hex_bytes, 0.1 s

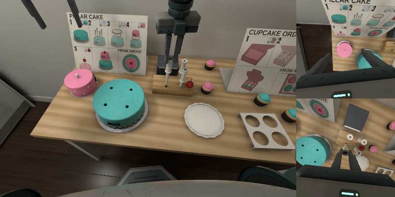R 91 330 434, 0 100 0, 100 0 8, 25. L -339 236 528, 0 100 0, 100 0 8, 128. Camera 540, 0 81 59, 100 0 0

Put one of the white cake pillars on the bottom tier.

7BA773730800800800FFF800800800800800800000
